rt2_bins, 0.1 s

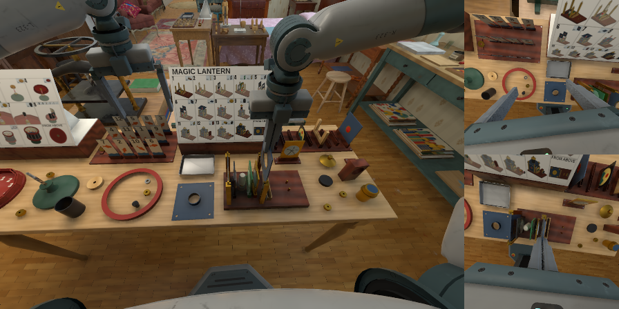R 454 -136 254, 1 -1 -100, -4 -100 1, 3. L 583 219 309, 0 0 -100, 18 -98 0, 128. Base. Camera 133 -6 608, 65 -5 -76, -8 -100 0

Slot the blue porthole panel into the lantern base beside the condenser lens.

0 128 127 115 128 128 128 254 128 128 128 128 128 128 0 128 128 128
